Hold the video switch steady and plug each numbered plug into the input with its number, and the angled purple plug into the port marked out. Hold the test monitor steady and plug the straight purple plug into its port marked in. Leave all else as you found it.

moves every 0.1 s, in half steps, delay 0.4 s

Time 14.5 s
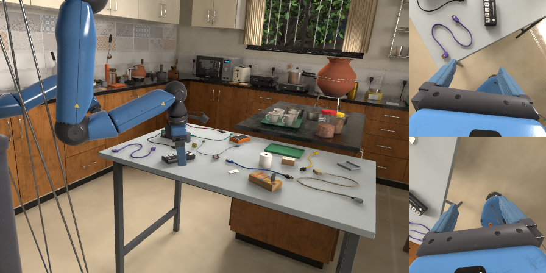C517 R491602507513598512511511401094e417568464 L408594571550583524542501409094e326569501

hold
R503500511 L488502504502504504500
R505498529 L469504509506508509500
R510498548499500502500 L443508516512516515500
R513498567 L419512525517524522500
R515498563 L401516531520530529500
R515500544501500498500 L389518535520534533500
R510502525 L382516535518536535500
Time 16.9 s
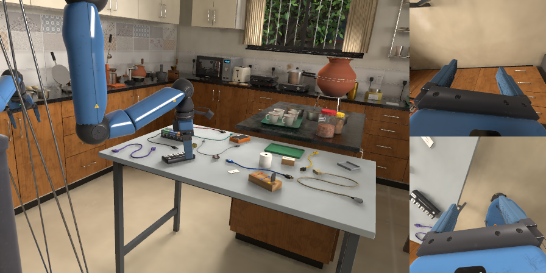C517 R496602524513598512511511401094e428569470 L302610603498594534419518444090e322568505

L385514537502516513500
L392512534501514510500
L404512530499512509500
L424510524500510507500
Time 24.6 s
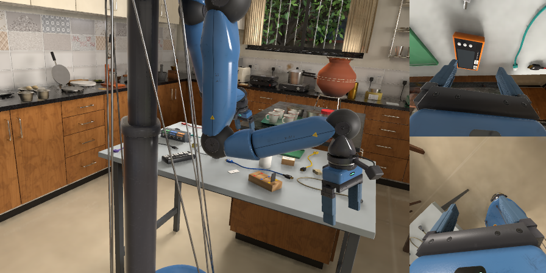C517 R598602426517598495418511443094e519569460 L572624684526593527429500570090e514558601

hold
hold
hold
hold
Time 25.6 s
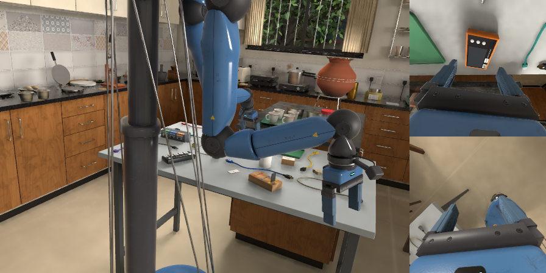C517 R598603426516598495418511443094e519569460 L577624682526593527428500569090e517558601

L500528500
L500524500
L498520499
L498512499
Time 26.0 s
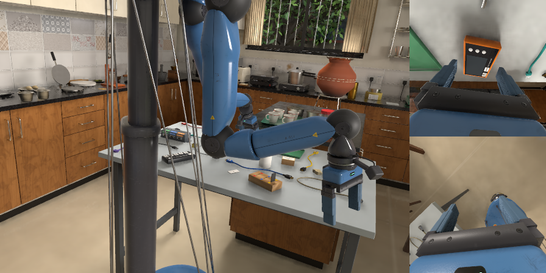C517 R598602426517598495418511443094e519569460 L577633682526593526428501569090e518557602

hold
hold
L500498500500500500460
L500500500500500500460
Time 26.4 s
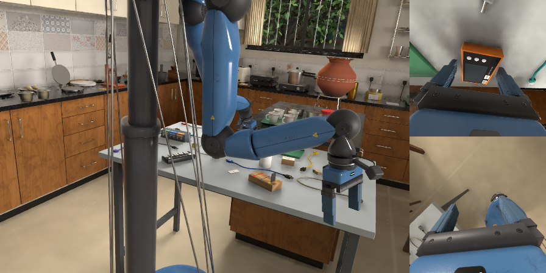C517 R598602426516598495418511443094e519569460 L577638682526593526428501569090e520555604

L500500500500500500460
hold
L500498500500500500460
L500498500500500500490
L500498500500500500490
L500498500500500500490
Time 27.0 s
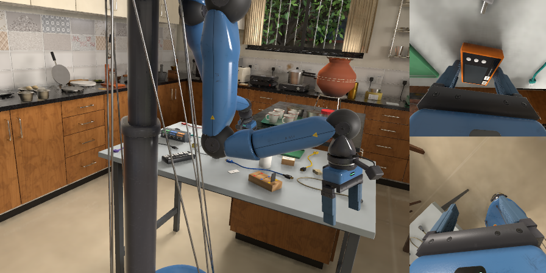C517 R598602426516598495418511443094e519569460 L577638682526593527428501569070e520555604

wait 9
L500480500
L500460500
L498450499
L499446497
L499442490
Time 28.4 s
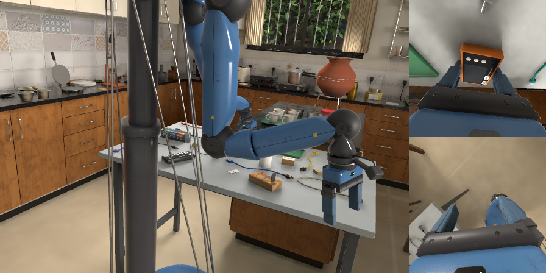C517 R598602426516598495418511443094e519569460 L577638682526593526428501569070e520555605

L498440477
L493436458
L491436438499502502500
L489446423
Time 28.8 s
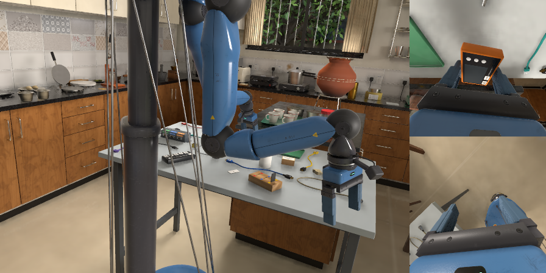C517 R598602426516598495418511443094e519569460 L577626681526593527428501569070e518557601

L490460414
L487478407
L486492404500502500500
L486506404
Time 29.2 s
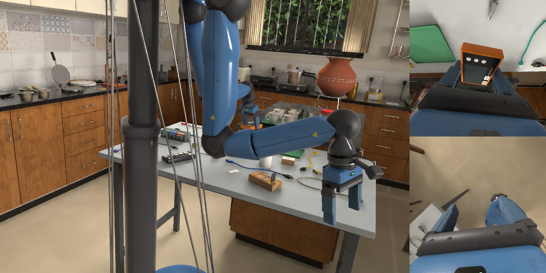C517 R598602426516598494418510443094e519569460 L576612671526593526428500570070e513562593

L488520406
L490540414
L490554425
L491562443
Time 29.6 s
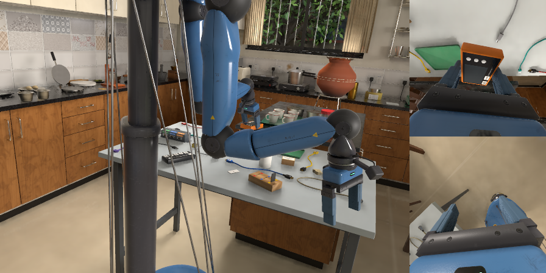C517 R598603426516598495418510443094e519569460 L573608650526593527429500570070e505567579

L494562461
L496560479
L498556492
L499548497
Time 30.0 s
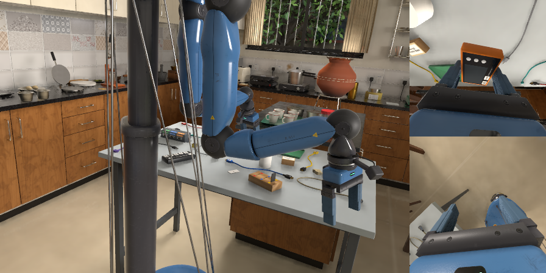C517 R598603426516598495418511443094e519569460 L570618632526593526429500570070e495569567

L500540500
L500528500
L498518499501502498517
L498508499
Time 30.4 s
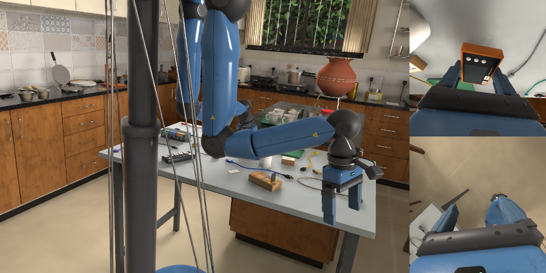C517 R598602426516598495418511443094e519569460 L570632628526593526429500570070e492569564

L498500499500500500500
hold
L500500500
hold
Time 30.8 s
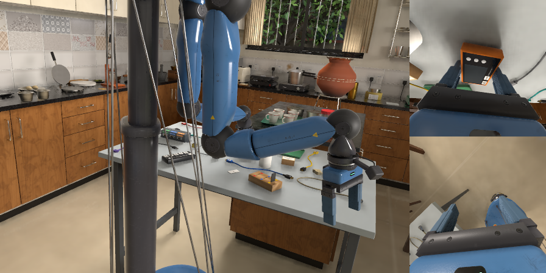C517 R598603426516598495418511443094e519569460 L570638628527593526430500571070e492569564

hold
hold
hold
hold
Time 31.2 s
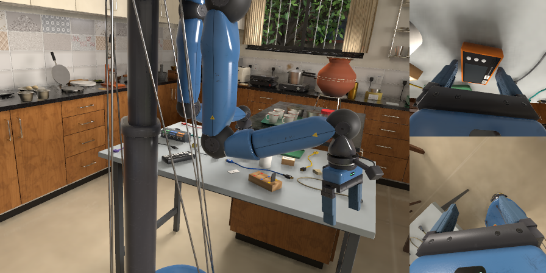C517 R598603426517598495418511443094e519569460 L570638628527593526429500571087e492569564

L500480500
L500460500500498500500
L494440494497490501500
L488428488496480500497
L483432478496462500500
L476444466493448500500
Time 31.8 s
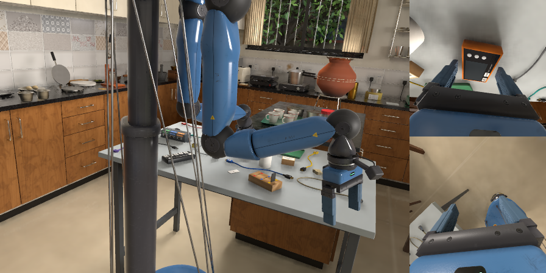C517 R598603426516598495418511443094e519569460 L570634628527593526429500571087e492569564

L471460456493442500500
L469474448496440500460
L465486446496440502500
L463494446493442503500
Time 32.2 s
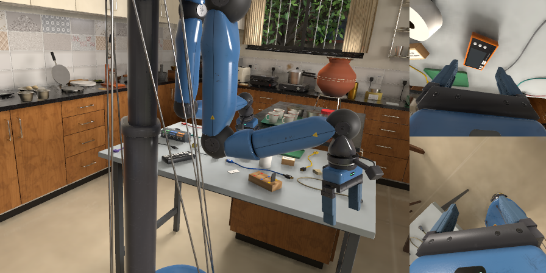C517 R598602426517598495418511443094e519569460 L567620625521593529416502554083e489569562

L466504453495442504500
L468512457497444505500
L472518462499444506500
L476522466500444507500
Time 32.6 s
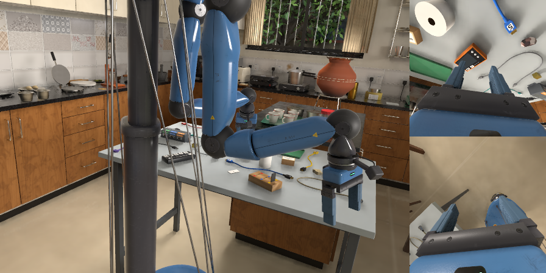C517 R598603426516598495418511443094e519569460 L559615613507595531401503511048e484568561

L479526469505444508500
L482528472507446507500
L485526474509450505500
L488524478509458505500
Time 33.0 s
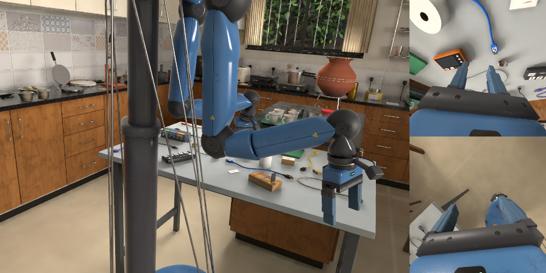C517 R598602426517598495418511443094e519569460 L553618604490595529405500468044e483568561

L491518485509470505500
L494512491505480503500
L498506496502490501500
hold
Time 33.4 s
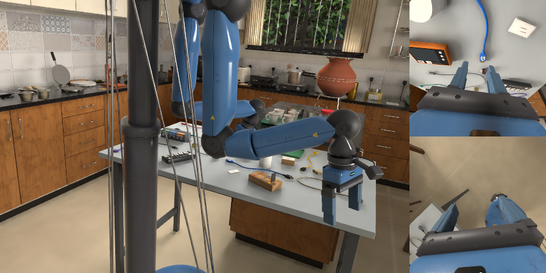C517 R598602426516598495418511443094e519569460 L549624598474592528425499433044e486568563

L500500500500500500500
hold
hold
hold
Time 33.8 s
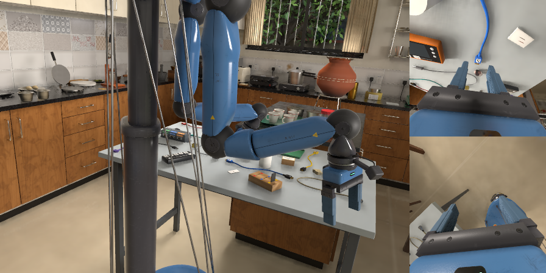C517 R598602426517598495418511443094e519569460 L548626596468591527435500424044e488569564

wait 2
L494508501496500495497
L490520505492502490492
L485530509487502487500
L484534511486502484490
L486534510491502488500
L490532508495502492500
L492530505
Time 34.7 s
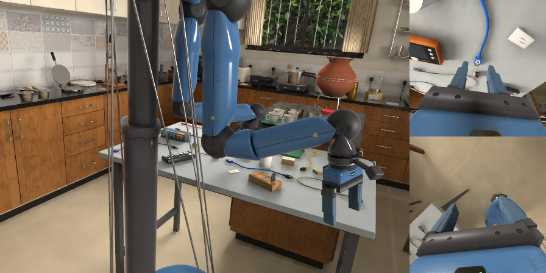C517 R598603426516598495418511443094e519569460 L547628597472593524434500425044e486568563

L495524504
L498514503500500500500
L499504502
hold
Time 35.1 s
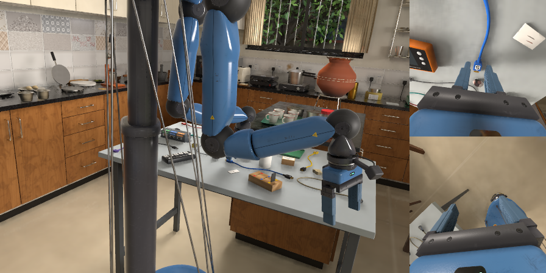C517 R598602426517598495418511443094e519569460 L544636599480597517433500426034e482568561

L499500502500500500466
hold
hold
hold
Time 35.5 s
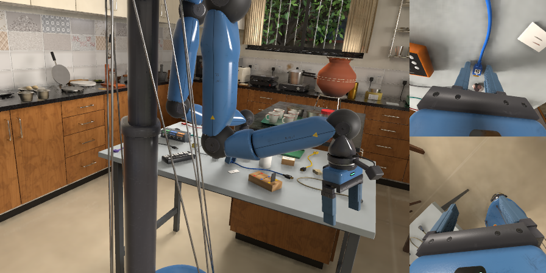C517 R598603426517598495418511443094e519569460 L543639600481597517433500426034e482568560

hold
hold
hold
hold
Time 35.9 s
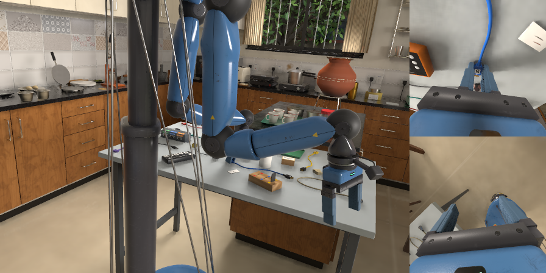C517 R598603426516598495418511443094e519569460 L543639600481597517433499426019e482568560

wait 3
L500502500
hold
hold
R502502520506508499500 L500482500
R504504543511518497500 L502462504498504499500
R507508568515528498500 L512444519498520496500
R508512590523538498500 L521434534497536493500
R509516604527544498500 L532426543499546490500
R511518612532548498500 L537424546499554490500
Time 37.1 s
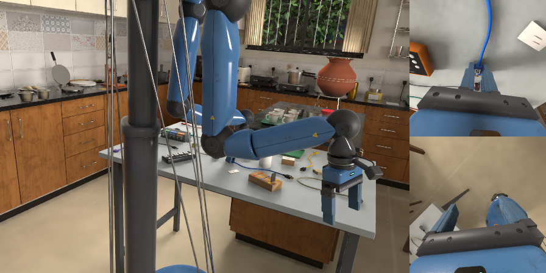C517 R599603427517598496417512446094e518569460 L543638600480597517433500426019e481568560

R512518618533548499500 L539426543499556490500
R511516619535548500500 L541430540502558489500
R513514621535548500500 L541434532505558489500
R514510622534548502500 L542436523505556489500
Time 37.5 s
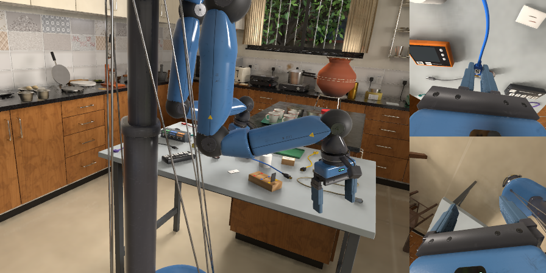C517 R600605446519598506406520473094e514569461 L548624606490598519417503444019e482568560

R517508621537546504500 L543440515506556487500
R516508618537544504500 L543442506507558488500
R516508608535538505500 L544446494510558487500
R512506594532532506500 L544450485510556487500
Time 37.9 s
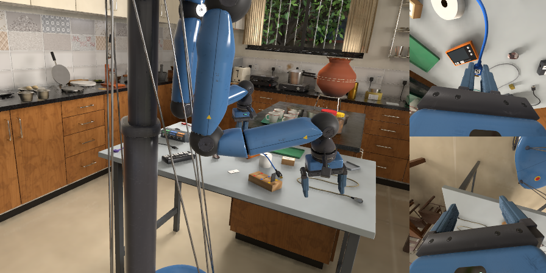C517 R603609472524594522403521514094e510568460 L557608615507598521402510485019e487568561

R507504568526524504500 L544454475511554486500
R505502545518516502500 L542454467513554487500
R502500523 L540456459515556488500
L538458450516556486500
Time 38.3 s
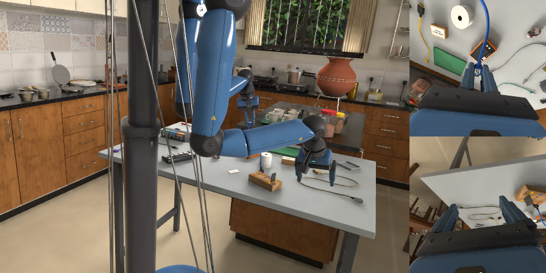C517 R607611498531588537414509549094e511569458 L566595616525595519406519530019e490569563

R501500498502500501500 L535460444516554486500
L530462441517554487500
L527462437519556488500
L523462432520556491500
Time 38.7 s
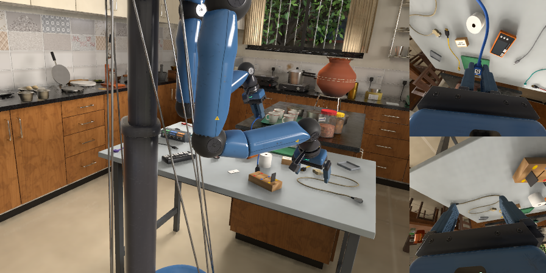C517 R608612509534583544421500561094e512569458 L576584609542590514430522568019e491569564

L519466432520556494500
L517468431520558494500
L517474431522558495500
L515478430523558498500
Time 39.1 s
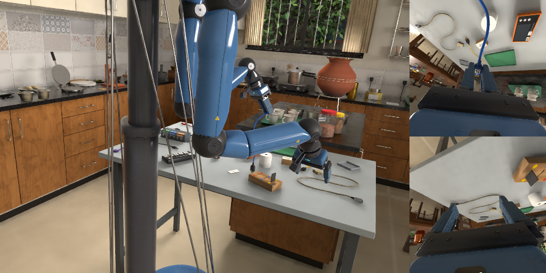C517 R608612509534583544421499561094e512569458 L583576596555584506467515593019e489569563

L515484430522556499500
L516490432522556502500
L516498432521558504500
L518502433518558504500
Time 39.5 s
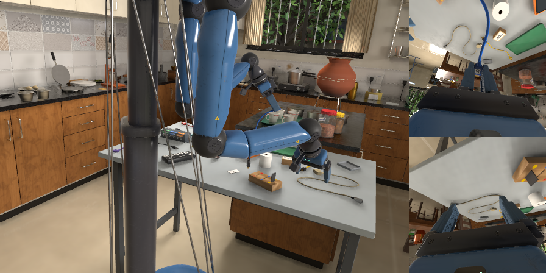C517 R608612509534583544421500561094e512569458 L587569580559581495510499599019e491569564

L519506434518556504500
L519510434518556504500
L519512434516556505500
L521514435511556505500
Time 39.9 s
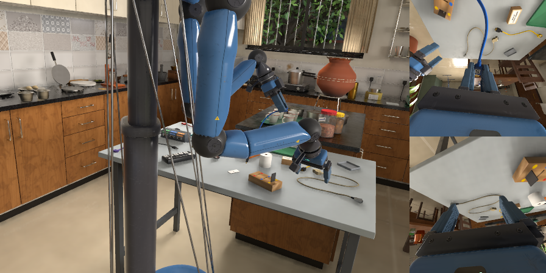C517 R608612509534583544421500561094e512569458 L590567565553583484552483584019e498569566

L521516440510552504500
L518514448508544502500
L512510461505532503500
L507506476503520502500
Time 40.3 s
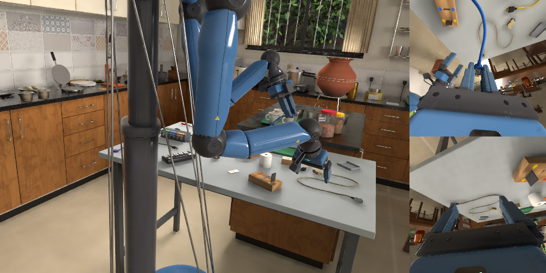C517 R608612509534583544421500561094e512569458 L595569550541588476583475550019e508567565

L504502490502510501500
R499498502 L499500497500504500500
hold
hold
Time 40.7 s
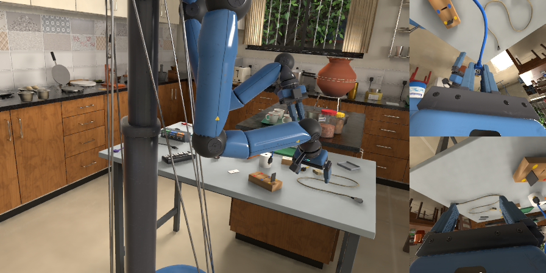C517 R608612509534583544421500561094e512569458 L599572538529591469595476518019e517565563

hold
hold
hold
hold
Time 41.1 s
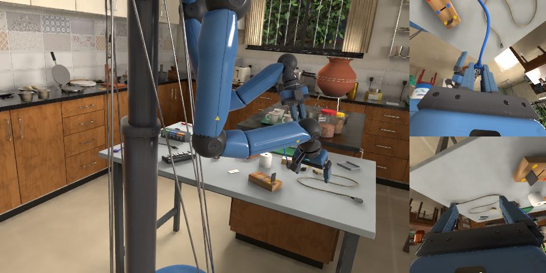C517 R608612509534583544421500561094e512569458 L599573537527591468596476513019e518565562

B497501502
B491504509
B482508517
B474512525
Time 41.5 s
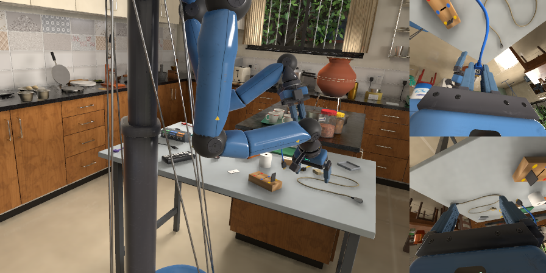C517 R608612509534583544421500561094e512569458 L599573537527591468596476514019e518565562

B466516532
B459519539
L494496501 B453521545
B449522549
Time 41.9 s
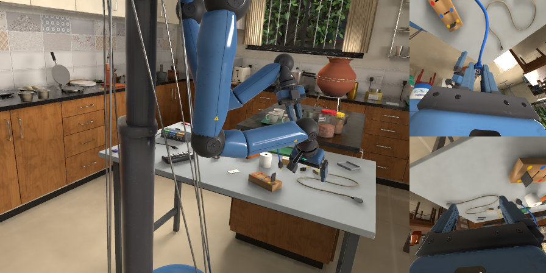C517 R605613513532583545419499559094e509569460 L595573540527591469596477516019e512565564

B446522551
B445523552
B445523552
B447523551
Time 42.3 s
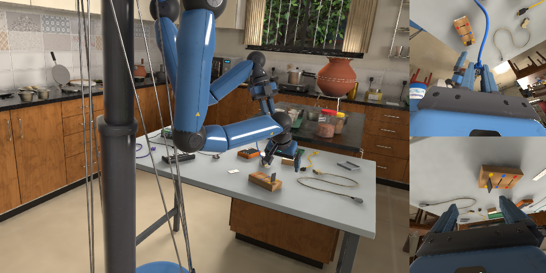C517 R583612531527583549413499549094e496569466 L570573557531591473593476527019e486565570

B450521547
B456519542
B462517537
B469515531
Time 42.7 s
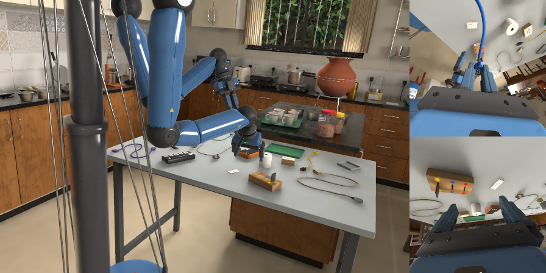C517 R552612549519583552406500534094e476569472 L535573573535591478588476542019e450565573

B476511523
R504502500 B485507515
B494503507
B498506501
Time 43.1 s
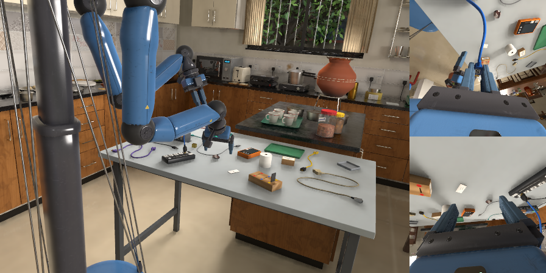C517 R523612561512583554402500522094e459569474 L503572582539591483581476553019e420565571

B496515500
B493526501
B490534501
B488540501
